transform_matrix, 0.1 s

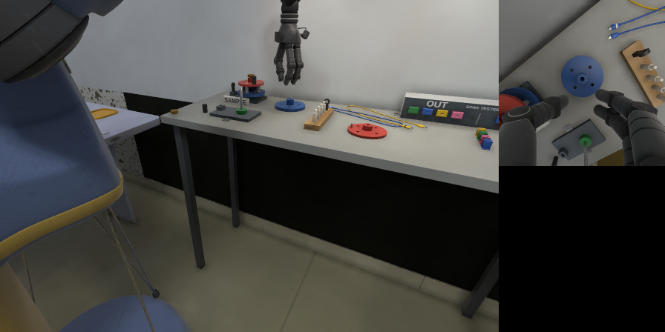R 848 -23 968, -1 1 -100, -40 -92 0, 44, tips 0 -34 176, 15 32 178, -15 32 178. Base. Camera 34 -637 1152, 62 62 -48, 70 -71 -2
matrix: 0.916 -0.400 -0.014 0.848 -0.400 -0.916 0.006 -0.023 -0.015 0.000 -1.000 0.968; gripper: 0.044; thumb: 0.000 -0.034 0.176; index: 0.015 0.032 0.178; middle: -0.015 0.032 0.178
base: 0.000 0.000 0.000

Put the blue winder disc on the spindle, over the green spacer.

matrix: 0.930 -0.368 -0.007 0.872 -0.368 -0.930 0.001 -0.032 -0.007 0.001 -1.000 0.946
